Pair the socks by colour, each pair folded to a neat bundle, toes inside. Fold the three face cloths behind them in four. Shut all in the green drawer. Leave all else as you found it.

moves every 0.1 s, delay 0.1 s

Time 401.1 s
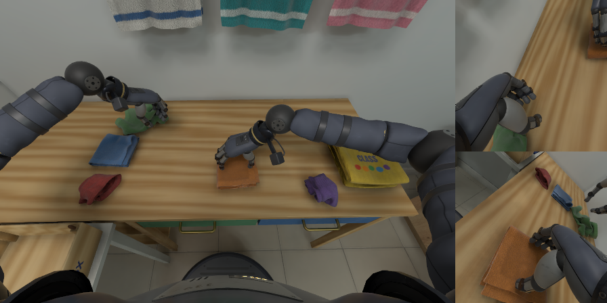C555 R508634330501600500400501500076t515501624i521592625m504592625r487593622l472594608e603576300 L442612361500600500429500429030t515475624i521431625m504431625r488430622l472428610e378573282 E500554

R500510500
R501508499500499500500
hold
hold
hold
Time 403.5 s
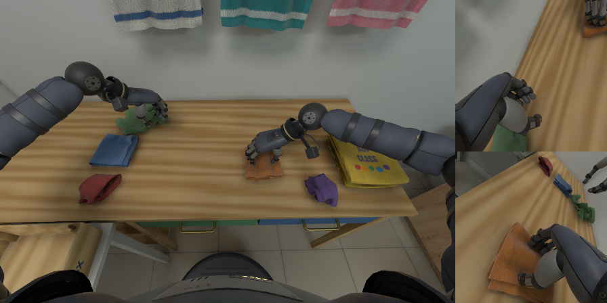C555 R534638338500600500400500500054t515512624i521581625m504583625r487577622l472579610e617574289 L443612361500600500429500429030t515475624i521431625m504431625r488430622l472428610e378573282 E500554

R518501506
R516501505m500498500l500499500
R512501504
R509501503499500500500r500499500
Rl500499500
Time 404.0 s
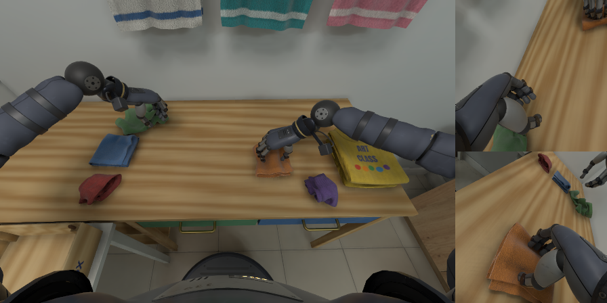C555 R542638341500600500400500500053t515512624i521580625m504581625r487575622l472577610e619573287 L443612362500600500429500429030t515475624i521431625m504431625r488430622l472428610e378572282 E500554

hold
hold
hold
R501491500t500499500i500500501r500501500l500501500
R501481500t500495500i500505500m500505500r500508500l500507500
R503470500t500490500i500511500m500510500r500514500l500515499
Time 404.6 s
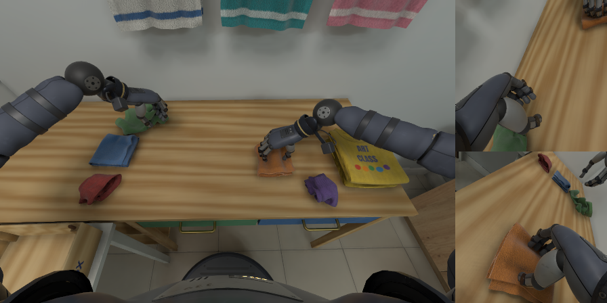C555 R543635341500600500400500500054t515512624i521580626m504581625r487576622l472577610e619572287 L443612361500600500429500429030t515475624i521431625m504431625r488430622l472428610e378572282 E500554

R504463500500501500500t500489500i500512499m500512500r500517499l500516498
R507463500t500493500
R508467500500502500500m500503500l500504498
R507475500500502500500l500502499
R506482500
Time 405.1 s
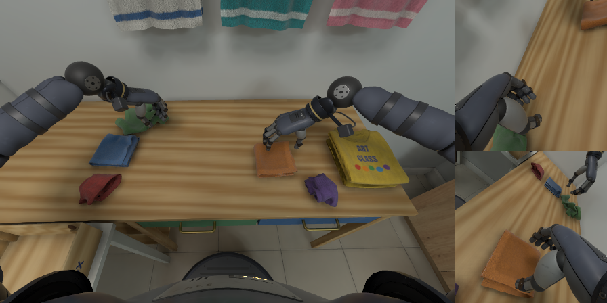C555 R546618341500600500400500502077t515500624i521593625m504593625r487594621l473592608e623565284 L443612361500600500429500429030t515475624i521431625m504431625r488430622l472428610e378572282 E500554

R503491500
hold
R500500500
hold
L498500500500499500500t500505500i500496500m500495500r500496500l500496500
L490501504500498500500t500512500i500488500m500488500r500489500l501490500
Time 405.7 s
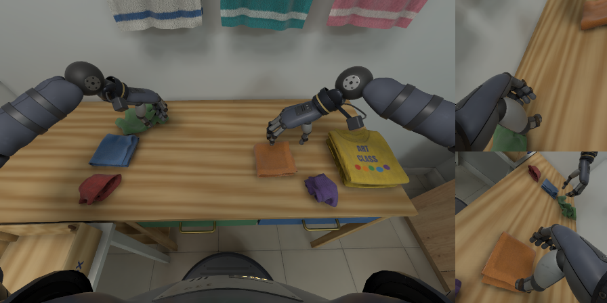C555 R548614341500600500400500503078t515500624i521593625m504593625r487594621l473592608e623564284 L442612361500600500429500429032t515476624i521430625m504430625r488429622l472427610e378572282 E500554

L480502509500496500500r500489500
L468504514500494500500l500493499
L460505517501493500500
L457505518501492500500
L456504518501492500500l500499500
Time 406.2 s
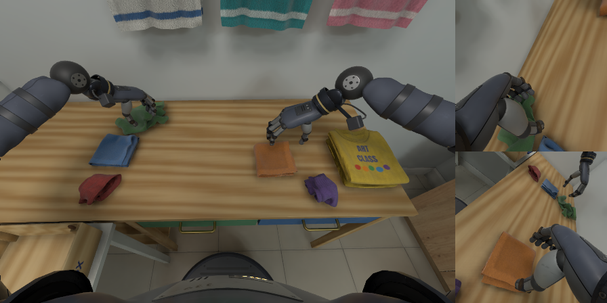C555 R548614341500600500400500503078t515500624i521593625m504593625r487594621l473592608e623564284 L425614369501600501438501422054t515487624i521419625m504419625r488418622l473416609e376572279 E500554

L457505518500492500500
L457506519500492500500
L457507519501492500500
L459510519501493500500e504500506
Re501496500 L466517517501494500500e506502508
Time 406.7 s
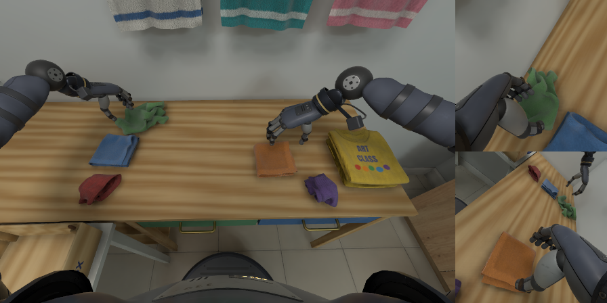C555 R548614341500600500400500503078t515500624i521593625m504593625r487594621l473592608e623564284 L403618379501600501449502414054t515488624i521419625m504419625r488418622l473416609e377572281 E500554

L475522515501496500500
L483522511501497501500
L489516508501498501500
L494508504
hold
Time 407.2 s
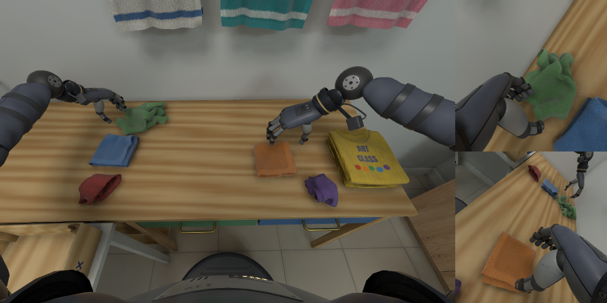C555 R548615341500600500400500503078t515500624i521593625m504593625r487594621l473592608e623563284 L394627385501600502453502412054t515488624i521419625m504419625r488418622l473416609e381575284 E500554

hold
L500505499
L501511500
L501518501
L501520501500500499500
L502521500
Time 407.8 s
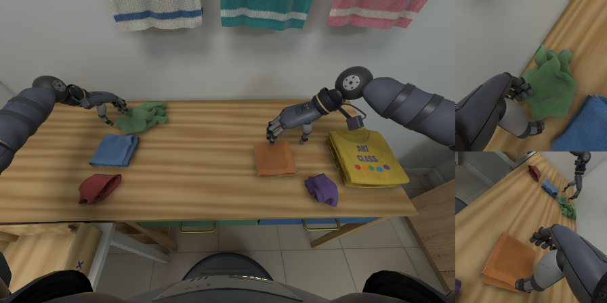C555 R548614341500600500400500503078t515500624i521593625m504593625r487594621l473592608e623563284 L394632385501600502453502412054t515488624i521419625m504419625r488418622l473416609e383578285 E500554

L502519500
L501514501
L500510500
L500505500
hold
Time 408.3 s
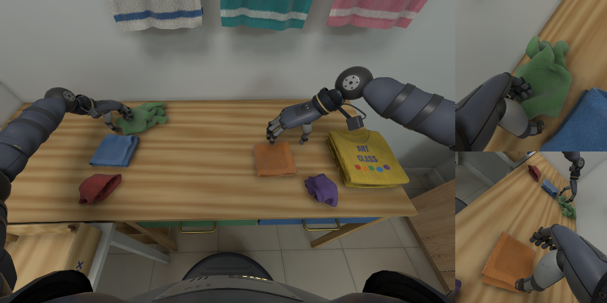C555 R548614341500600500400500503078t515500624i521593625m504593625r487594621l473592608e623563284 L395640385501600502453503412054t515488624i521419625m504419625r488418622l473416609e384581286 E500554

hold
hold
hold
L500500500
hold
L500501500
hold
L500501500
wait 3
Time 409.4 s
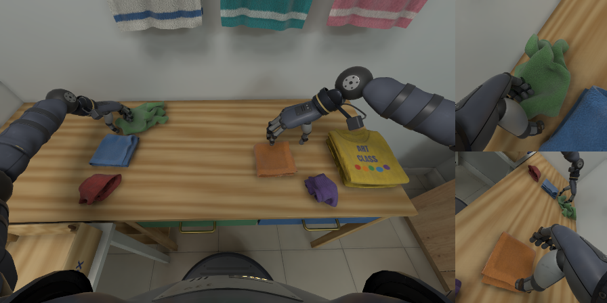C555 R548614341500600500400500503078t515500624i521593625m504593625r487594621l473592608e623563284 L395641385501600502453503412054t515488624i521419625m504419625r488418622l473416609e385581286 E500554

Lt500495500i500505500m500505500r500505500l500506500
hold
Lt500495500i500505500m500505500r500505500l500506500
Lt500496500i500505500m500505500r500505500l500506500
Lt500496500i500505500m500505500r500505500l500506500
Lt500496500i500505500m500505500r500505500l500505500
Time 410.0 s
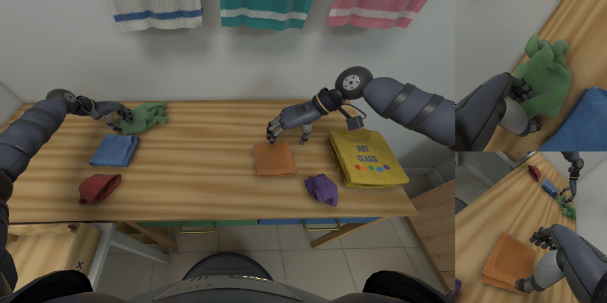C555 R548614341500600500400500503078t515500624i521593625m504593625r487594621l473592608e623563284 L395641385501600502453503412039t515481624i521426625m504427625r488427622l473426609e385581286 E500554

Lt500496500i500505500m500505500r500505500l500505500
Lt500496500i500505500m500505500r500505500l500505500
Lt500496500i500505500m500505500r500505500l500505500
L500501499t500496500i500505500m500505500r500505500l500505500
Lt500496500i500505500m500505500r500505500l500505500
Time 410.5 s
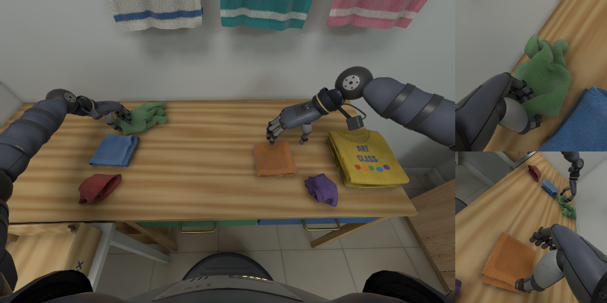C555 R548614341500600500400500503078t515500624i521593625m504593625r487594621l473592608e623563284 L395641385501600503453503412026t515475624i521434626m504434625r488434622l472434609e385581286 E500554

L500501500t500496500i500506500m500505500r500505500l500505500
Lt500496500i500506500m500505500r500505500l500505500
Lt500495500i500506500m500505500r500505500l500505500
L500502500t500495500i500506500m500505500r500505500l500505500
Lt500495500i500506500m500505500r500505500l500505500
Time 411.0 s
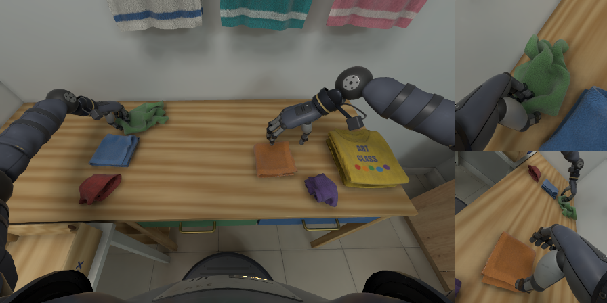C555 R548614341500600500400500503078t515500624i521593625m504593625r487594621l473592608e623563284 L395641385502600503453503412012t515468624i521442626m504442625r488442622l472442609e385581286 E500554

Lt500495500i500507499m500505500r500505500l500505500
Lt500495500i500507499m500505500r500505500l500505500
L499501499t500493500i500507499m500505500r500505500l501505500
Lt500492499i500507498m500506499r500505500l501504500
Lt500497499m500507499r500504500
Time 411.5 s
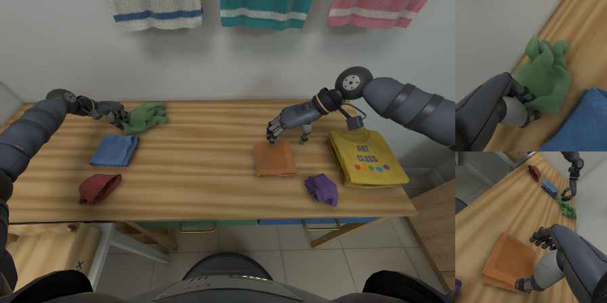C555 R548614341500600500400500503078t515500624i521593625m504593625r487594621l473592608e623563284 L395640385502600503453503412004t515466626i522448626m504447626r488450622l473450609e384581286 E500554

Lt500489497i499506498m500503498
Lt501477493i498511496m501505497
Lt503467486i497517493m501507495
Lt504465484i498519491m501509495
Lt503465484m501510495
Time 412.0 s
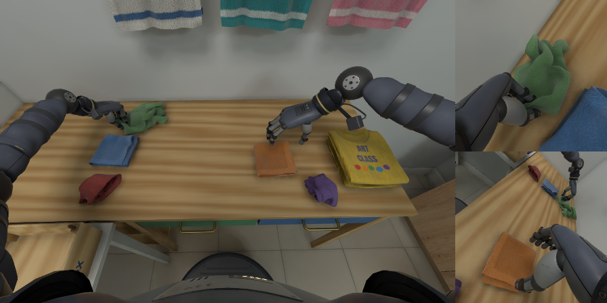C555 R548614341500600500400500503078t515500624i521593625m504593625r487594621l473592608e623563284 L395641385501600502453503412000t516464625i525449626m504448626r488453622l473451609e385581286 E500554

L500501500i494518492
Li498520491
hold
hold
L500501500
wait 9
L500500500
hold
L500501500
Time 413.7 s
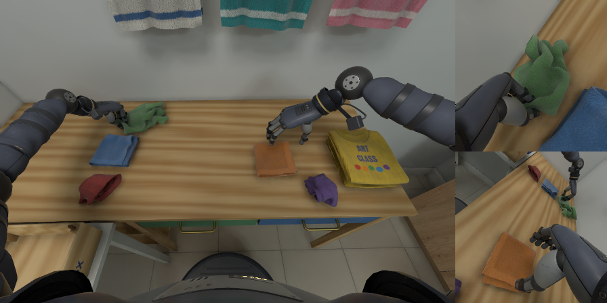C555 R548614341500600500400500503078t515500624i521593625m504593625r487594621l473592608e623563284 L395640385501600502453503412000t514463625i521448626m505448626r488453622l473451609e384581286 E500554

hold
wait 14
L502491501
L504481501499500501500
L506469502499501501500
L508461501499502500500
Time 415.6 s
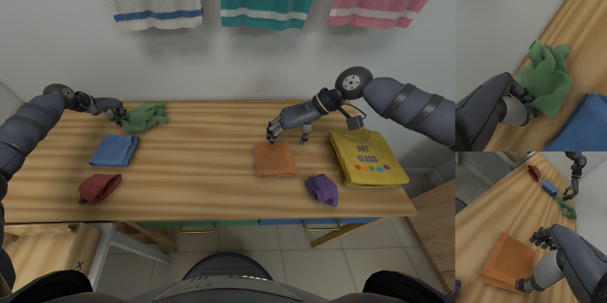C555 R548614341500600500400500503078t515500624i521593625m504593625r487594621l473592608e623563284 L396633385501600501453502412001t514463625i520448626m505448626r488453622l473451609e383579286 E500554

L511457501499503500500
L513458500499503501500
L516460499499504501500
L518462497499505500500
L522463496499506500500e499485504
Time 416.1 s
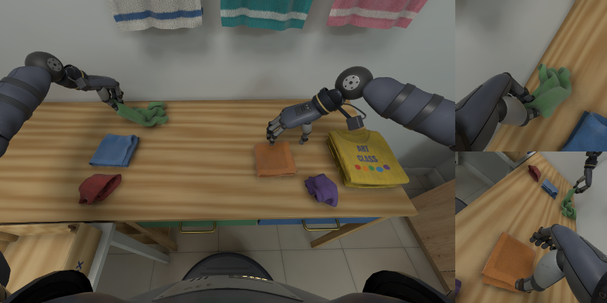C555 R548614341500600500400500503078t515500624i521593625m504593625r487594621l473592608e623563284 L404612385500600500447500415001t514463625i520448626m505448626r488453622l473451609e382571287 E500554

L523464495500506500500
L524464494500506500500
L524465494500507500500
L524465494500507500500
L525466494499507499500
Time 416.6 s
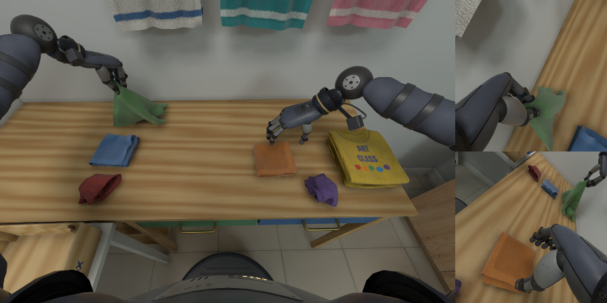C555 R548614341500600500400500503078t515500624i521593625m504593625r487594621l473592608e623563284 L416593382499600501438500422001t515463625i520448626m505448626r488453622l473451609e382565290 E500554

L527467493499507499500
L528468491500507500500
L530471489500507500500
L532475487500508500500
L533479484500508500500e505491507
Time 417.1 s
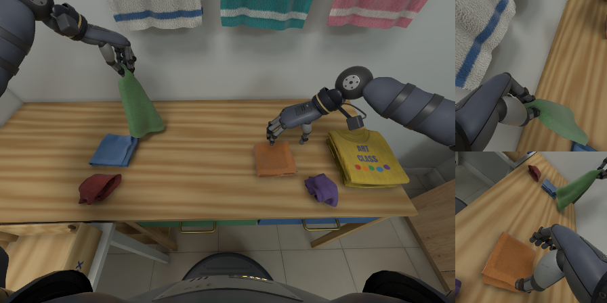C555 R548614341500600500400500503078t515500624i521593625m504593625r487594621l473592608e623563284 L431577377500600500428500431000t515463625i520448626m505448626r488453622l473451609e385560294 E500554

L534482482500508500500e504493505
L535485481499508500500e505495505
L536487481499508500500e507497507
L536487481500508500500e508497508
L536487481500508499500e508495508
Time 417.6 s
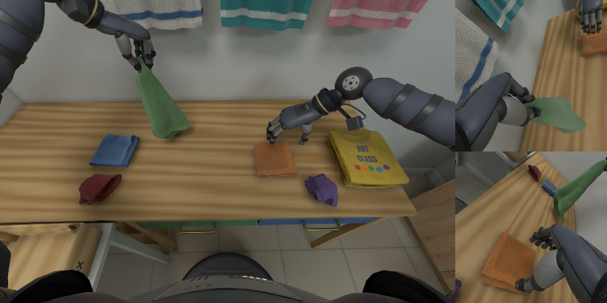C555 R548615341500600500400500503078t515500624i521593625m504593625r487594621l473592608e623563284 L450569367499600500419500442000t515463625i520447626m505448626r488453622l473451609e389557298 E500554

L536486480500508499500
L535487480500508500500
L533489482499508500500
L530489484499507500500
L523491488500505500500
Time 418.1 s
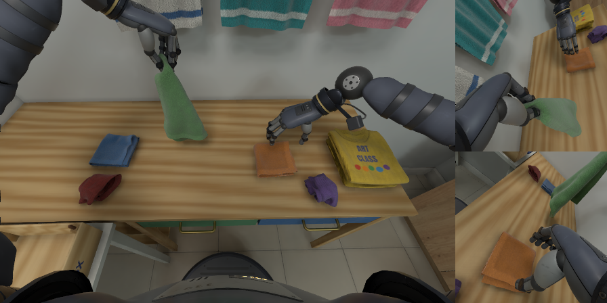C555 R548614341500600500400500503078t515500624i521593625m504593625r487594621l473592608e623563284 L468562357500600500411500454000t516463625i520447626m505448626r488453622l473451609e395554303 E500554

L516494491500503500500
L508497495
hold
hold
hold
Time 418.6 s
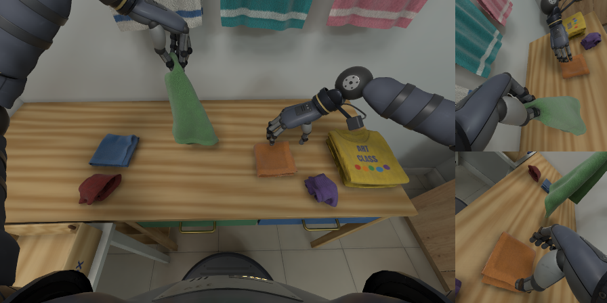C555 R548614341500600500400500503078t515500624i521593625m504593625r487594621l473592608e623563284 L472561354499600500410500457000t516463625i520447626m505448626r488453622l473451609e397553305 E500554

hold
hold
hold
hold
hold
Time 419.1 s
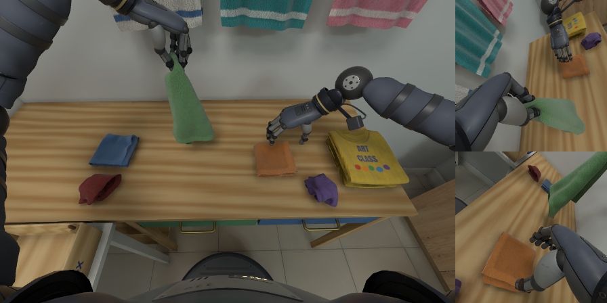C555 R548614341500600500400500503078t515500624i521593625m504593625r487594621l473592608e623563284 L472561354500600500410500456000t516463625i520447626m505448626r488453622l473451609e397554305 E500554

hold
hold
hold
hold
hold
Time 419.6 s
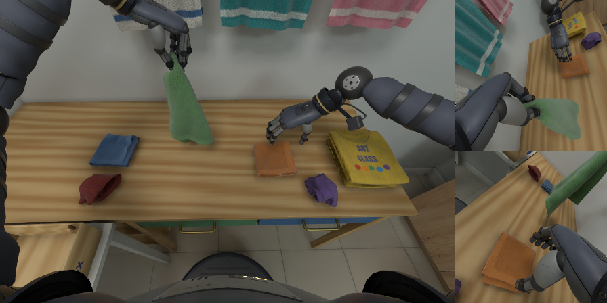C555 R548614341500600500400500503078t515500624i521593625m504593625r487594621l473592608e623563284 L472561354500600500410500456000t516463625i520447626m505448626r488453622l473451609e397554305 E500554

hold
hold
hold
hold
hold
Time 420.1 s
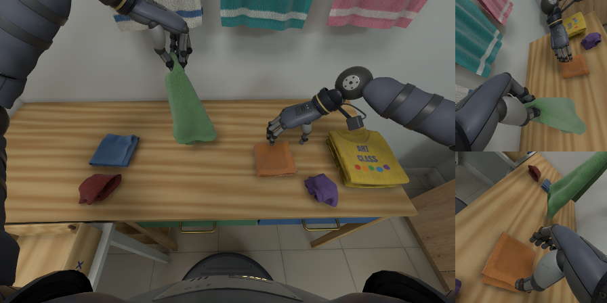C555 R548614341500600500400500503078t515500624i521593625m504593625r487594621l473592608e623563284 L472561354500600500410500456000t516463625i520447626m505448626r488453622l473451609e397554305 E500554

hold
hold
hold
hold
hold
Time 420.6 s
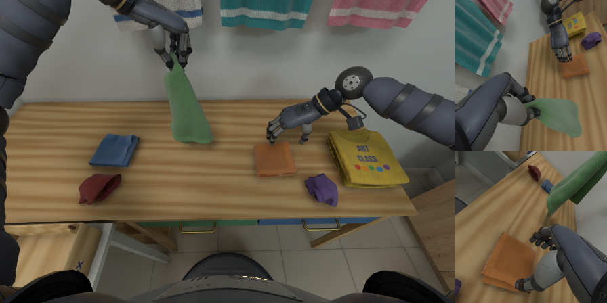C555 R548614341500600500400500503078t515500624i521593625m504593625r487594621l473592608e623563284 L472561354500600500410500456000t516463625i520447626m505448626r488453622l473451609e397554305 E500554

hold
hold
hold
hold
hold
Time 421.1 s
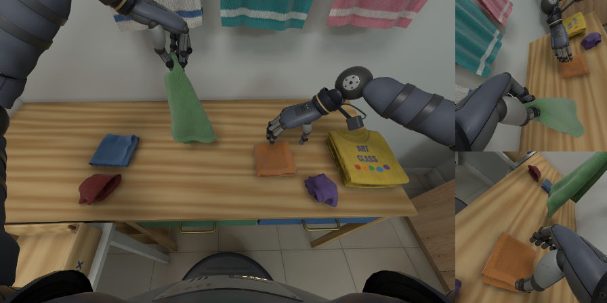C555 R548614341500600500400500503078t515500624i521593625m504593625r487594621l473592608e623563284 L472561354500600500410500456000t516463625i520447626m505448626r488453622l473451609e397554305 E500554

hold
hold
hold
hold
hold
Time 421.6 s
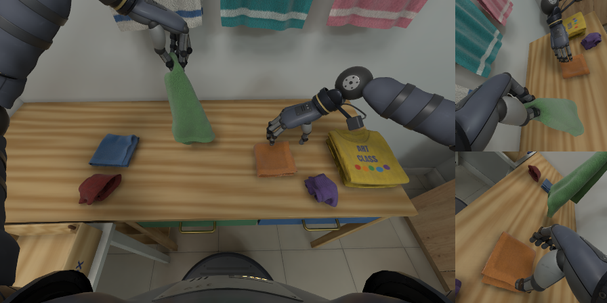C555 R548614341500600500400500503078t515500624i521593625m504593625r487594621l473592608e623563284 L472561354500600500410500456000t516463625i520447626m505448626r488453622l473451609e397554305 E500554

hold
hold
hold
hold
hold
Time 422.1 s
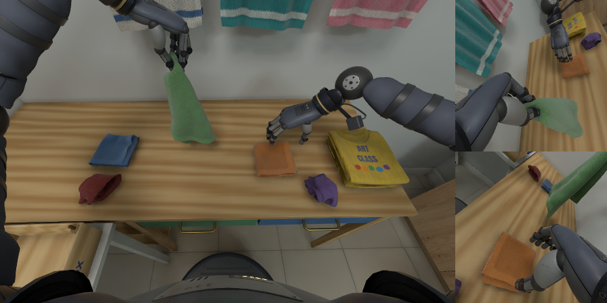C555 R548614341500600500400500503078t515500624i521593625m504593625r487594621l473592608e623563284 L472561354500600500410500456000t516463625i520447626m505448626r488453622l473451609e397554305 E500554

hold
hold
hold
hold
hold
